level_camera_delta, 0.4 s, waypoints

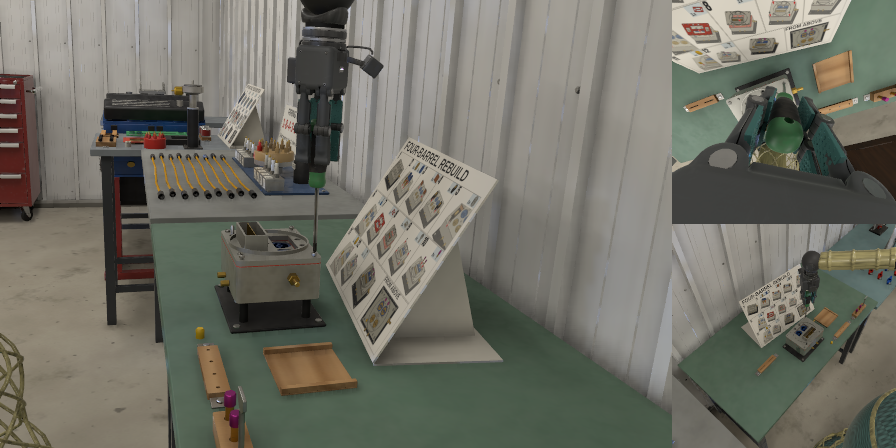R -19 138 950, -1 100 -1, -32 -1 -95, 31. Base. Camera 413, 1 26 97, 100 -6 0

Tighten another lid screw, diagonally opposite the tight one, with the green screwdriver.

R501500498500400501469 B500500499
